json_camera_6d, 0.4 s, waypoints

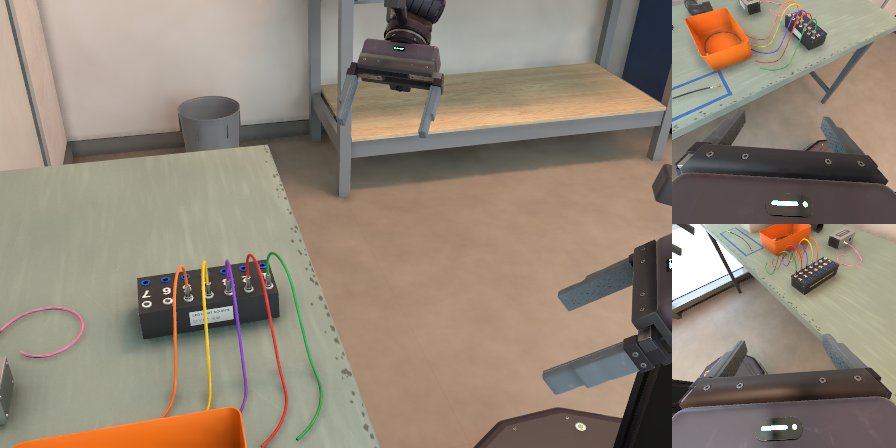R 66 -146 1000, -28 91 -30, -94 -19 29, 110. L 205 97 618, -70 44 57, 36 -47 81, 110. Base. Camera 550, 1 -85 -53
{"right": {"position": [0.066, -0.146, 1.000], "rotation": [-0.206, -0.360, -0.910, -0.939, -0.189, 0.287], "gripper": 0.110}, "left": {"position": [0.205, 0.097, 0.618], "rotation": [-0.619, -0.767, -0.168, 0.360, -0.467, 0.807], "gripper": 0.110}, "base": [0.000, 0.000, 0.000]}

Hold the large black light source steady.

{"right": {"position": [0.066, -0.146, 1.002], "rotation": [-0.205, -0.360, -0.910, -0.939, -0.189, 0.287], "gripper": 0.110}, "left": {"position": [0.204, 0.097, 0.619], "rotation": [-0.619, -0.767, -0.168, 0.360, -0.467, 0.808], "gripper": 0.110}, "base": [0.010, -0.077, 0.213]}
